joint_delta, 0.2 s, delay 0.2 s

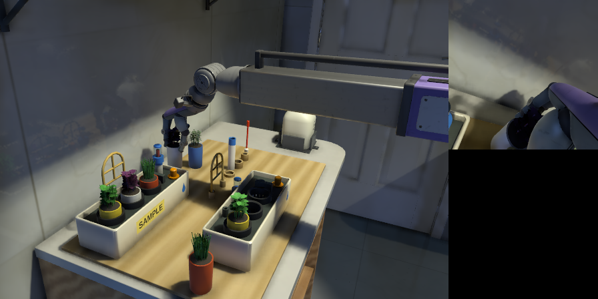R joints -8 87 311 -3 -50 14, 947 133 107, 0 8 -100, 100 -5 0, 37, tips 15 17 122, 24 69 123, 7 69 123, -8 29 72, -16 30 63. Torso joints 645. Camera 230 766 519, 59 -70 -41, -75 -66 3

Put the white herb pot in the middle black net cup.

R498561461547440420484t502516497i499491498m499494498r500498494l501499496
